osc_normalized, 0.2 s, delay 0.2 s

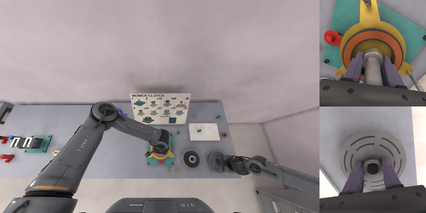R 150 -419 61, 0 0 -100, -99 12 0, 39. L 240 -5 72, 0 0 -100, 96 27 0, 40. Base. Head 0 67. Camera 218 0 900, 39 0 -92, 0 -100 0

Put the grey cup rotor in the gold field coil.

[0.032, 0.159, 0.125, 0.000, 0.000, 0.000, 0.39, 0.000, 0.000, 0.000, 0.000, 0.000, 0.000, -0.18, 0.000, 0.000, 0.000, 0.000, 0.000]
